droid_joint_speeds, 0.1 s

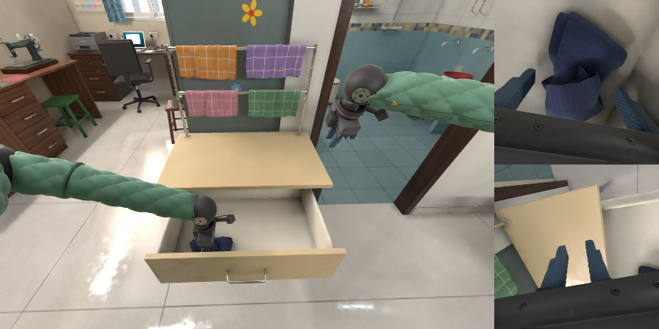R joints 98 62 -92 124 -101 82 -29, 703 -273 1009, 34 2 -94, -94 -2 -34, 26. L joints 83 43 -118 126 65 -67 0, 533 137 655, 0 0 -100, -100 -3 0, 110. Torso joints 592. Base. Head 0 39. Camera 148 -1 1362, 77 0 -64, 0 -100 0

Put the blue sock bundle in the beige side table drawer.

[0.00, 0.00, 0.00, 0.00, 0.01, 0.00, 0.00, 0.77, 0.17, 0.04, 0.07, 0.13, 0.18, -0.10, 0.00, 0.00, -0.005, 0.000, 0.000, 0.00, 0.00, 0.00]
